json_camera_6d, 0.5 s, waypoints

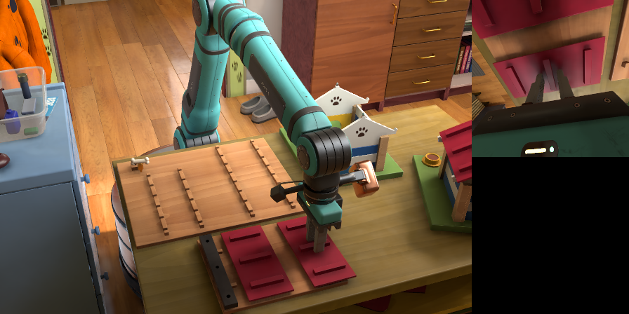R 166 176 1165, 1 83 56, -32 -53 79, 26. Camera 839, -1 -83 -56
{"arm": {"position": [0.166, 0.176, 1.165], "rotation": [-0.949, 0.183, -0.258, -0.316, -0.530, 0.787], "gripper": 0.026}}

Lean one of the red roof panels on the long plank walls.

{"arm": {"position": [0.166, 0.180, 1.168], "rotation": [-0.949, 0.183, -0.258, -0.316, -0.530, 0.787], "gripper": 0.000}}
